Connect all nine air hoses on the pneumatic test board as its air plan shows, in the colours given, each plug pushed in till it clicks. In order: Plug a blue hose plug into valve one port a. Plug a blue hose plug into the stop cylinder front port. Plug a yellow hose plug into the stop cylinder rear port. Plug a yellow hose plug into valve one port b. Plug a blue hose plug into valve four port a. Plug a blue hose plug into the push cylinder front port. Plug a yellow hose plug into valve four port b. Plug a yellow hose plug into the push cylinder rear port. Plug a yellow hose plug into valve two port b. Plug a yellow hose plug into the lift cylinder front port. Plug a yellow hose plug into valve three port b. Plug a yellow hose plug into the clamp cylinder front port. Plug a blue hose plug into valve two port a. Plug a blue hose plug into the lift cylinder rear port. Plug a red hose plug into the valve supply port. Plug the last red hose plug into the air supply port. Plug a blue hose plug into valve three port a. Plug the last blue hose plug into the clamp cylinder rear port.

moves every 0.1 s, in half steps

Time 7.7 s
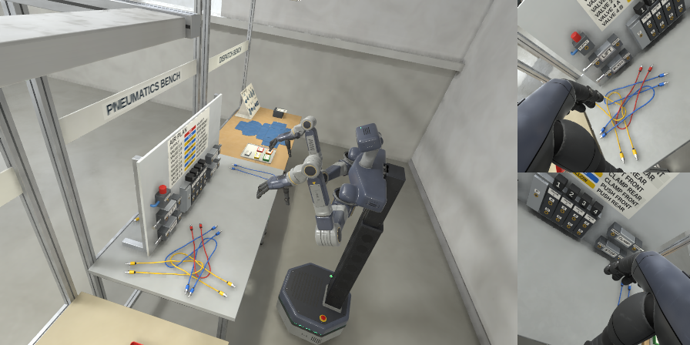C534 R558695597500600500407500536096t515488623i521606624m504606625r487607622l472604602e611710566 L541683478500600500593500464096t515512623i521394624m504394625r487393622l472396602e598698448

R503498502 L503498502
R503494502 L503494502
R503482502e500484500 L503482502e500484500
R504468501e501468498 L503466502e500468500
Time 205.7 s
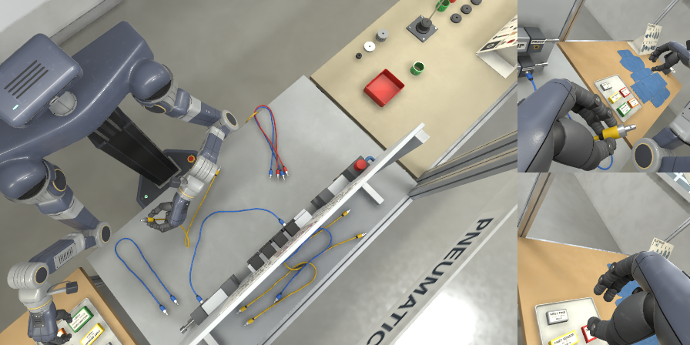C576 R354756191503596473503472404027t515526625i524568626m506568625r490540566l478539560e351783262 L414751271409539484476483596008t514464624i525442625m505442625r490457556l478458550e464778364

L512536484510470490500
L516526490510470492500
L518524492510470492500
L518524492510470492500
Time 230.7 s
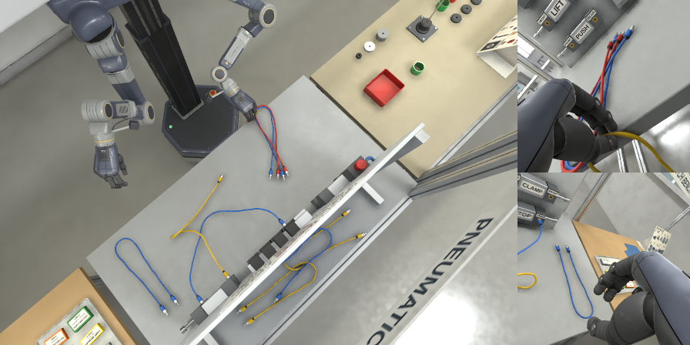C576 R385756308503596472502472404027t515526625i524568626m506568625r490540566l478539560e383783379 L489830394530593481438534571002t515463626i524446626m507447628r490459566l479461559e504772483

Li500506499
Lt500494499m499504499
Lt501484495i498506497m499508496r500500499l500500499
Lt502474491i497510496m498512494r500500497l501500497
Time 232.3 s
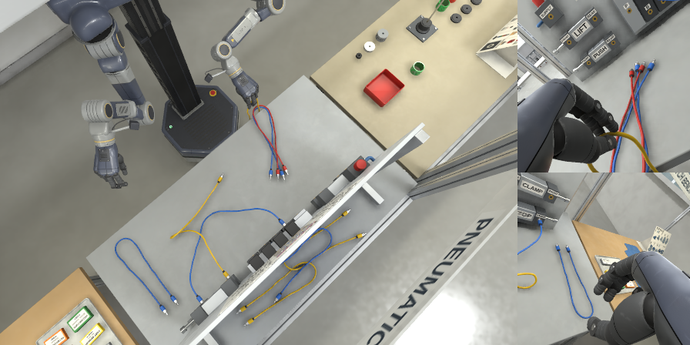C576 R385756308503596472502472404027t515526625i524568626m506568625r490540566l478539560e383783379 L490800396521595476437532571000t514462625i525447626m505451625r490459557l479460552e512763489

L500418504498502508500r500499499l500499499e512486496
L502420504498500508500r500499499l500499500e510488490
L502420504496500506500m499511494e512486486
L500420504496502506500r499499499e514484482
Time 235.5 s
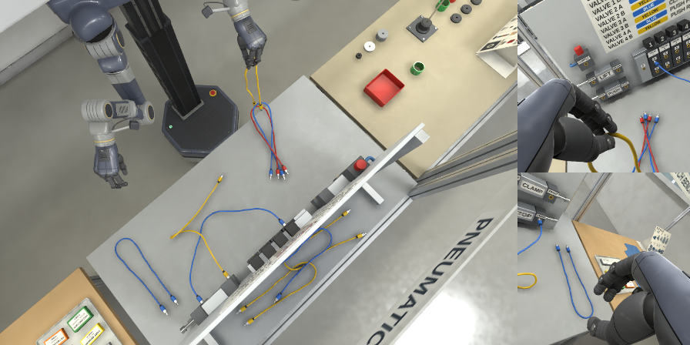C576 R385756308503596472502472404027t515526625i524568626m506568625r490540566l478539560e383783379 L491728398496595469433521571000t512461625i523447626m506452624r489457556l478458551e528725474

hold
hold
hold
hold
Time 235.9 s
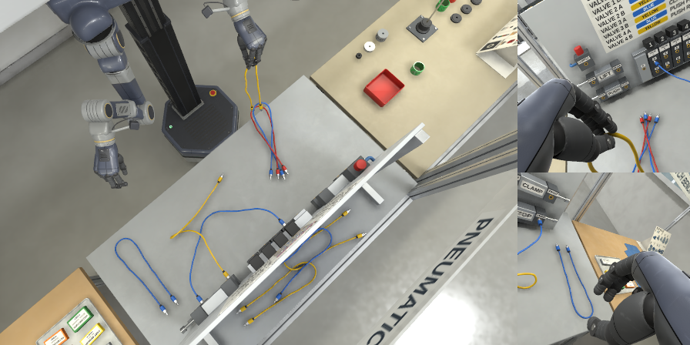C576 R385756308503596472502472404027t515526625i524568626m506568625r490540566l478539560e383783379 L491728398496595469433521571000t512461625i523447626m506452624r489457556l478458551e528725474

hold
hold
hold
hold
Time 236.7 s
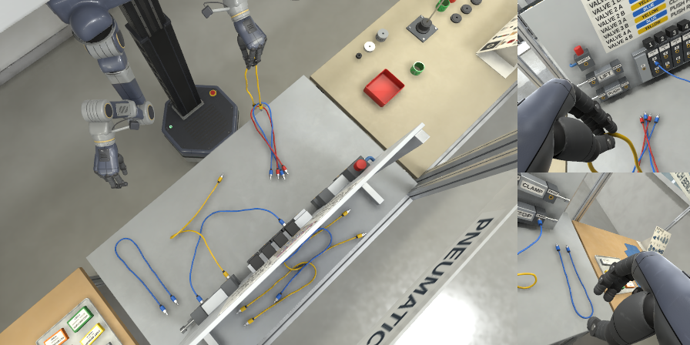C576 R385756308503596472502472404027t515526625i524568626m506568625r490540566l478539560e383783379 L491728398496595469433521571000t512461625i523447626m506452624r489457556l478458551e528725474

hold
hold
hold
hold
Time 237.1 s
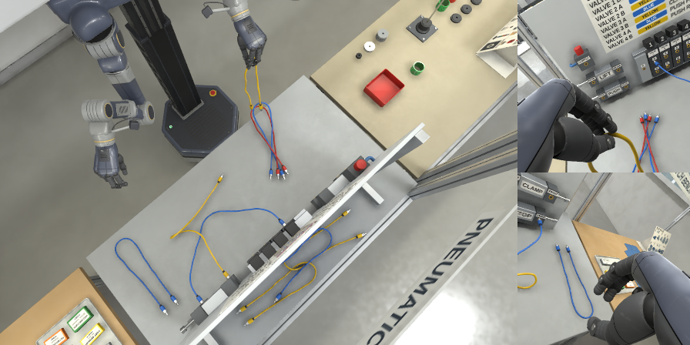C576 R385756308503596472502472404027t515526625i524568626m506568625r490540566l478539560e383783379 L491728398496595469433521571000t512461625i523447626m506452624r489457556l478458551e528725474

hold
hold
hold
hold
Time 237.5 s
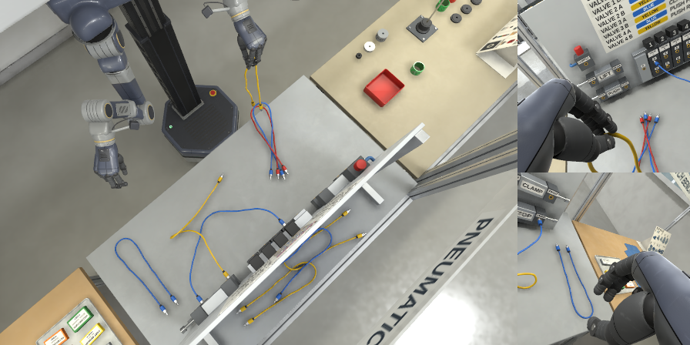C576 R385756308503596472502472404027t515526625i524568626m506568625r490540566l478539560e383783379 L491728398496595469433521571000t512461625i523447626m506452624r489457556l478458551e528725474

hold
hold
hold
hold
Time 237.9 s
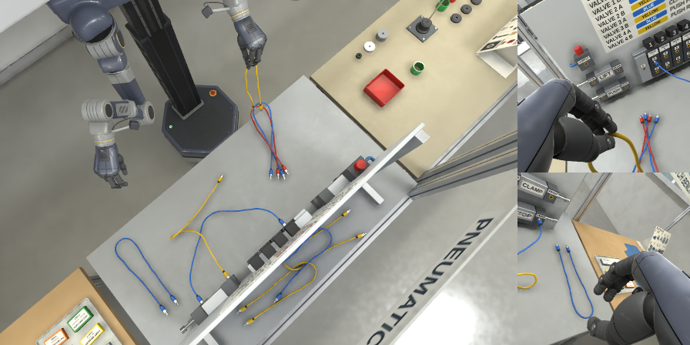C576 R385756308503596472502472404027t515526625i524568626m506568625r490540566l478539560e383783379 L491728398496595469433521571000t512461625i523447626m506452624r489457556l478458551e528725474

L516496484498500500500e504482520
L534496464496498498500e504480520
L544496454494496498500e502496508
L548494452e500506498
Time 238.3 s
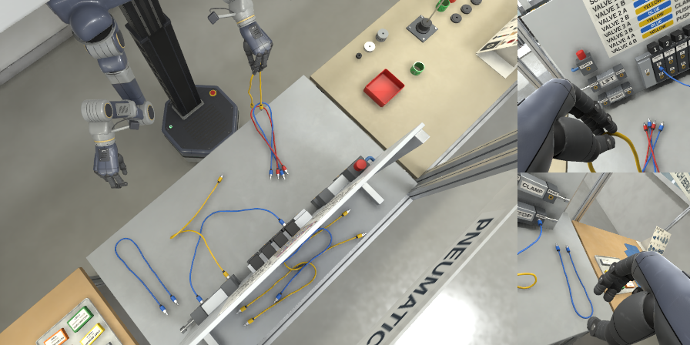C576 R385756308503596472502472404027t515526625i524568626m506568625r490540566l478539560e383783379 L498728391497594466432523570000t512461625i523447626m506452624r489457556l478458551e529723477

L552494454494496498500e500508498
L556494460492496498500e496522492
L560496466494496498500
L564496472494494498500
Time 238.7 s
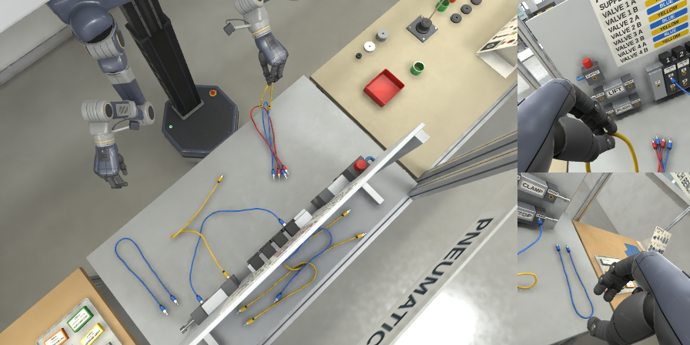C576 R385756308503596472502472404027t515526625i524568626m506568625r490540566l478539560e383783379 L510727381499593463431526567000t512461625i523447626m506452624r489457556l478458551e528727476

L566496478494494498500
L566496482496494498500
L566496484496494498500
L566496484494492498500e500502506
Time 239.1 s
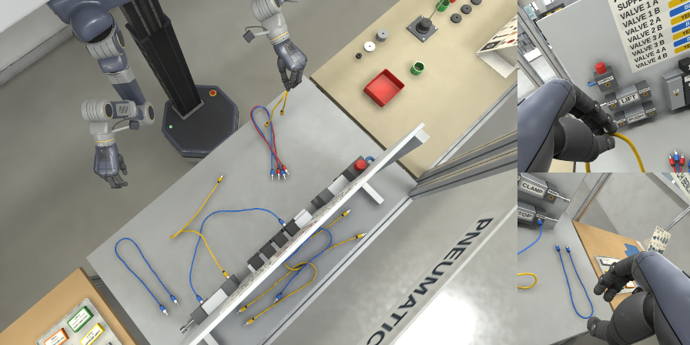C576 R385756308503596472502472404027t515526625i524568626m506568625r490540566l478539560e383783379 L525726376501592460428529563000t512461625i523447626m506452624r489457556l478458551e528729476

L566496484
L560494486496494498500
L534496492
hold
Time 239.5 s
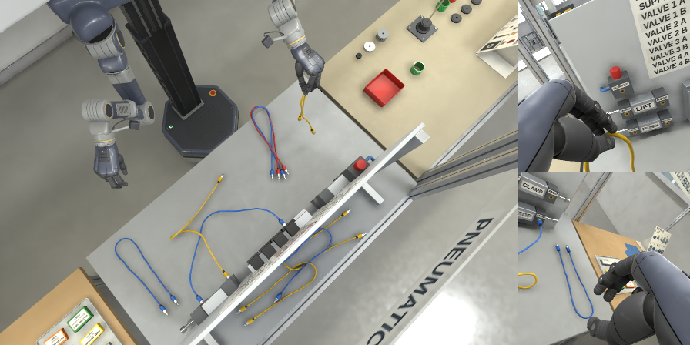C576 R385756308502596472502472404027t515526625i524568626m506568625r490540566l478539560e383783379 L537726372503591458426531560000t512461625i522447626m506452624r489457556l478458551e528729476

L498498502
hold
hold
hold
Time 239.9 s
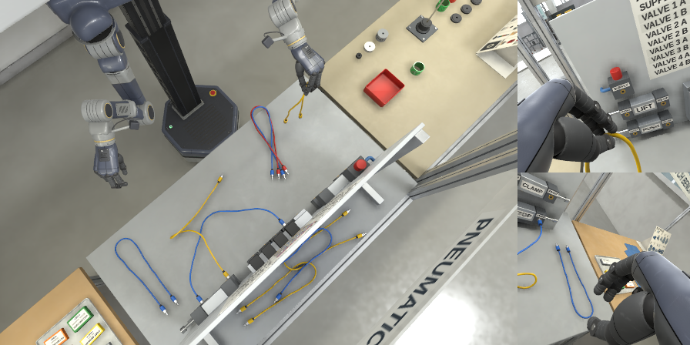C576 R385756308503596472502472404027t515526625i524568626m506568625r490540566l478539560e383783379 L537726372504590458426531559000t512461625i522447626m506452624r489457556l478458551e528729476

hold
hold
hold
hold
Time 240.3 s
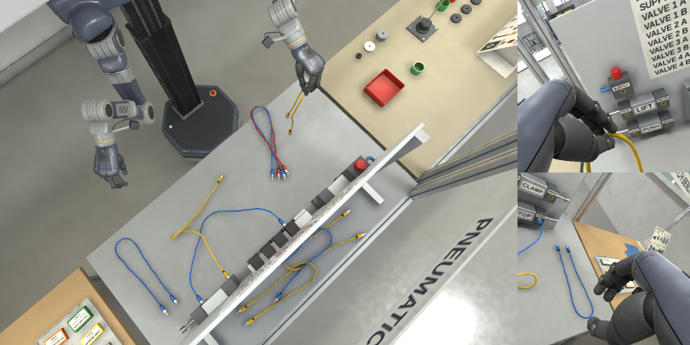C576 R385756308502596472502472404027t515526625i524568626m506568625r490540566l478539560e383783379 L537726372504590458426531559000t512461625i522447626m506452624r489457556l478458551e528729476

hold
hold
hold
hold
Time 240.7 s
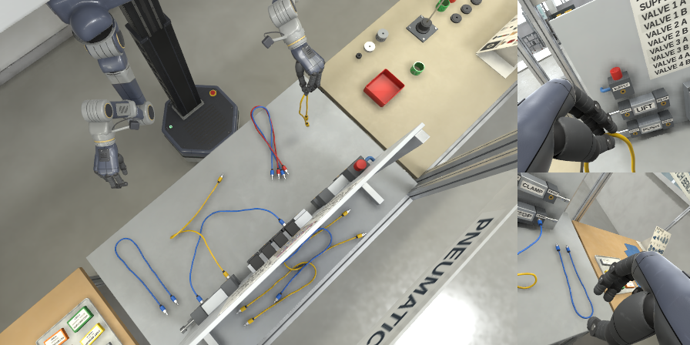C576 R385756308502596472502472404027t515526625i524568626m506568625r490540566l478539560e383783379 L537726372504590458426531559000t512461625i522447626m506452624r489457556l478458551e528729476

hold
hold
hold
hold
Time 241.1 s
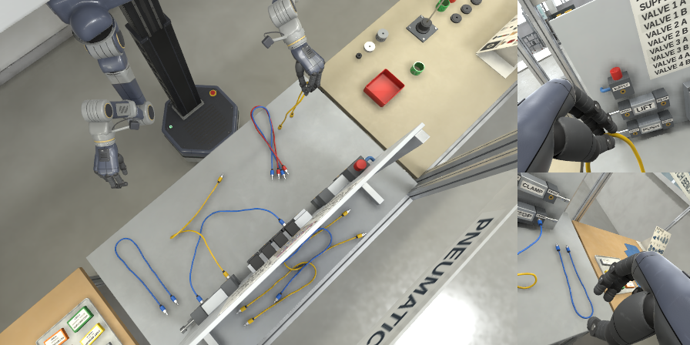C576 R385756308503596472502472404027t515526625i524568626m506568625r490540566l478539560e383783379 L537726372504590458426531559000t512461625i522447626m506452624r489457556l478458551e528729476

hold
hold
hold
hold
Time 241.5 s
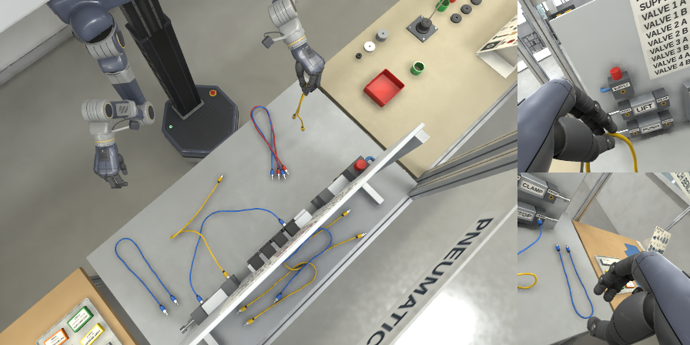C576 R385756308502596472502472404027t515526625i524568626m506568625r490540566l478539560e383783379 L537726372504590458426531559000t512461625i522447626m506452624r489457556l478458551e528729476

hold
hold
hold
hold
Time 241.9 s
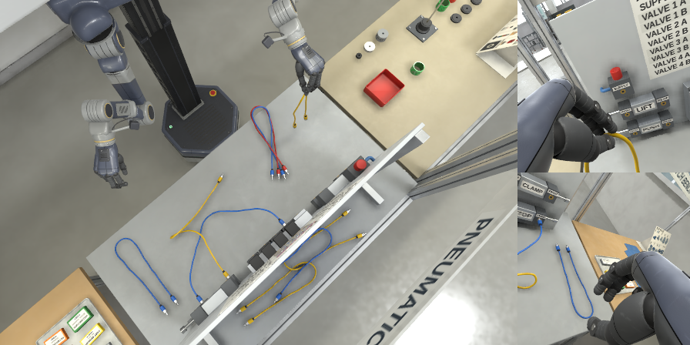C576 R385756308502596472502472404027t515526625i524568626m506568625r490540566l478539560e383783379 L537726372504590458426531559000t512461625i522447626m506452624r489457556l478458551e528729476

hold
hold
hold
hold
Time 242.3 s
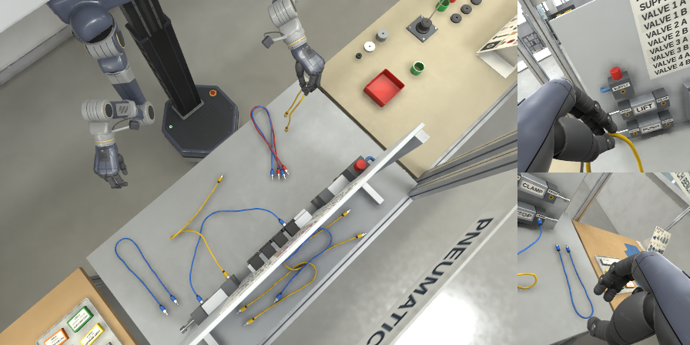C576 R385756308502596472502472404027t515526625i524568626m506568625r490540566l478539560e383783379 L537726372504590458426531559000t512461625i522447626m506452624r489457556l478458551e528729476

hold
hold
hold
hold
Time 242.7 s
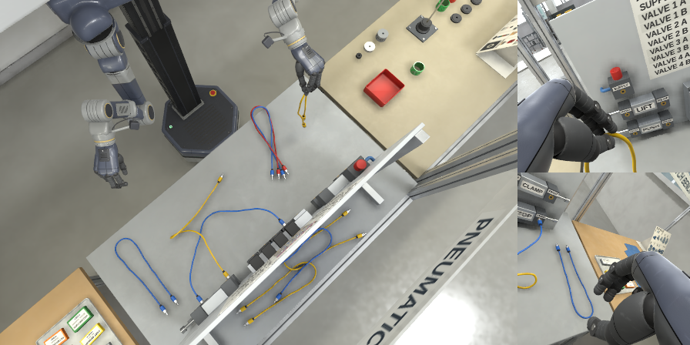C576 R385756308502596472502472404027t515526625i524568626m506568625r490540566l478539560e383783379 L537726372504590458426531559000t512461625i522447626m506452624r489457556l478458551e528729476

hold
hold
hold
hold
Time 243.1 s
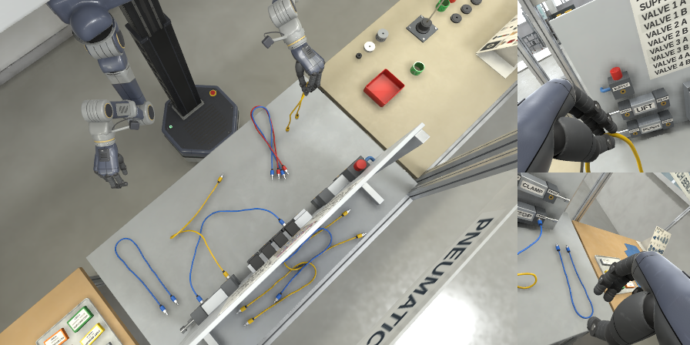C576 R385756308502596472502472404027t515526625i524568626m506568625r490540566l478539560e383783379 L537726372504590458426531559000t512461625i522447626m506452624r489457556l478458551e528729476

hold
hold
hold
hold
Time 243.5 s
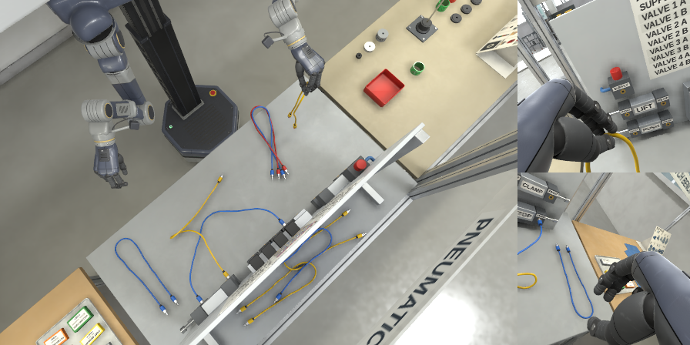C576 R385756308502596472502472404027t515526625i524568626m506568625r490540566l478539560e383783379 L537726372504590458426531559000t512461625i522447626m506452624r489457556l478458551e528729476

L534508494500502498500
L568520486498504496500
L582526484498504496500e498512500
L582526484498504494500e498508496
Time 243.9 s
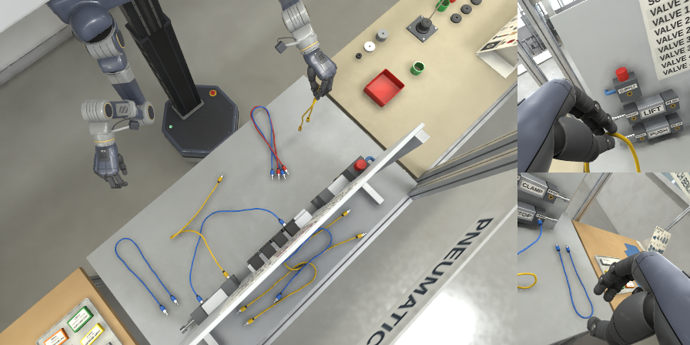C576 R385756308503596472502472404027t515526625i524568626m506568625r490540566l478539560e383783379 L549730369505590457428533561000t512461625i522447626m506452624r489457556l478458551e527731476

L580524484498504494500e498506490
L578526484498504494500
L574534486498504494500
L566544490500504496500
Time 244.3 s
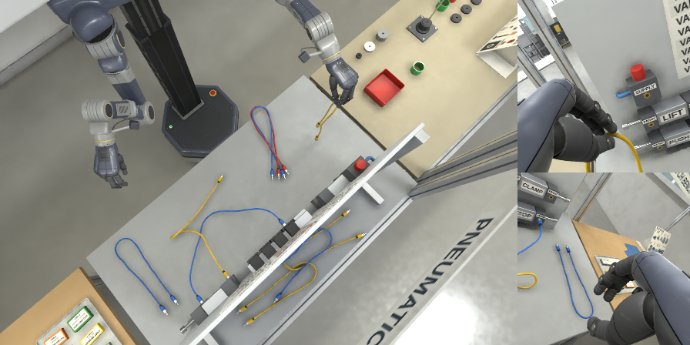C576 R385756308503596472502472404027t515526625i524568626m506568625r490540566l478539560e383783379 L565735366507590456431535563000t512461625i522447626m506452624r489457556l478458551e527733474

L542560498504504498500
L512572510508502498500e494526504
L486574526510502500500e494530524
L468566540512502500500
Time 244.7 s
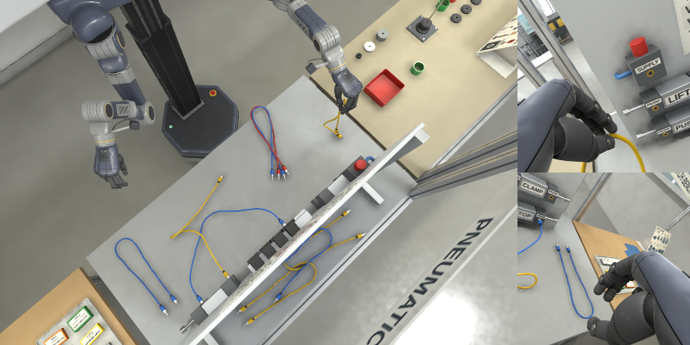C576 R385756308502596473502472404027t515526625i524568626m506568625r490540566l478539560e383783379 L572751367506592461433533566000t512461625i522447626m506452624r489457556l478458551e526738475

L458560546512500502500
L454556548514500502500
L454556548514500502500
L454558548514502502500e484530538
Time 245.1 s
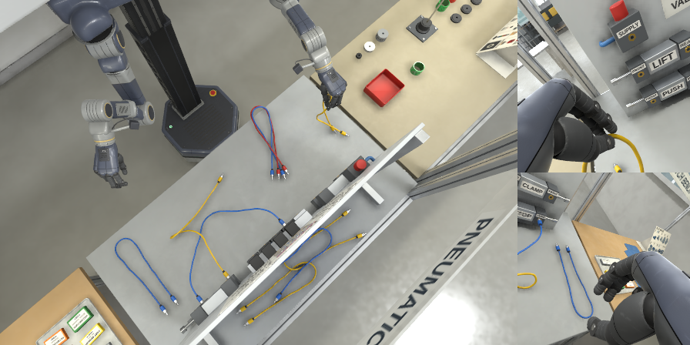C576 R385756308503596472502472404027t515526625i524568626m506568625r490540566l478539560e383783379 L562764378505595470433526569000t512461625i522447626m506452624r489457556l478458551e523746484

L456560548512502504500e482528538
L458560546510500504500e480530536
L458562546510500502500e476534534
L458564544510502502500e474536534
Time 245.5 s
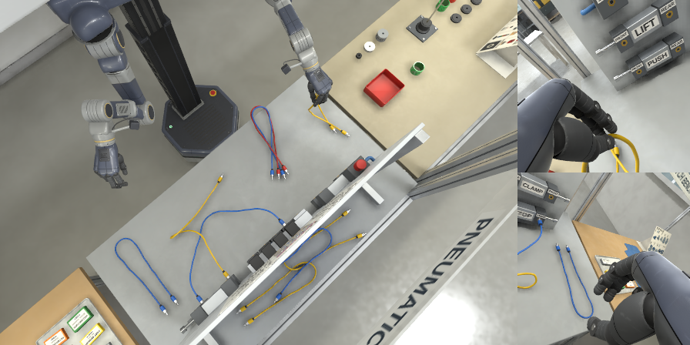C576 R385756308503596472502472404027t515526625i524568626m506568625r490540566l478539560e383783379 L553778388504597478432519571000t512461625i522447626m506452624r489457556l478458551e518754493

L460566542510502502500e470536532
L460566542510502502500e468534532
L460564542508502502500e466532532
L460564542508502502500
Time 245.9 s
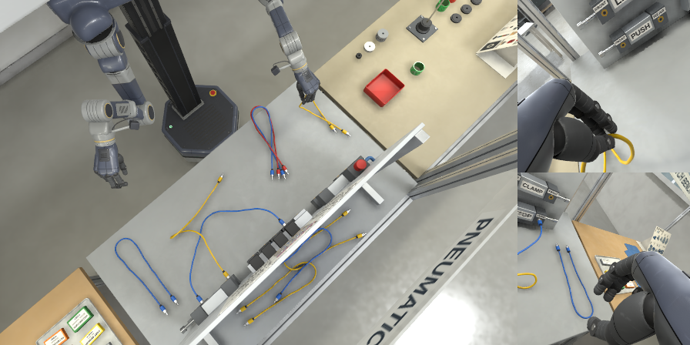C576 R385756308503596472502472404027t515526625i524568626m506568625r490540566l478539560e383783379 L545793397502599484433513573000t512461625i522447626m506452624r489457556l478458551e510762501

L462566542510502502500
L462566542510500502500
L462568540508500500500
L464570540508502500500e456524526
